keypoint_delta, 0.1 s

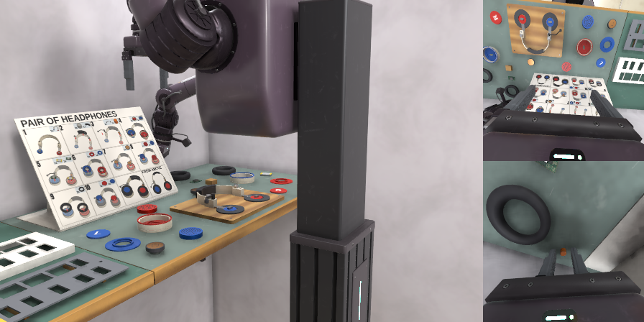R -304 354 1527, -24 97 2, -7 0 -100, 29. L -246 34 1209, 0 100 0, -56 0 -83, 110. Base. Camera 375, 0 20 98, 100 1 0

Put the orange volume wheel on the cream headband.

R500503500501500500500500500 L500500500 B500500500
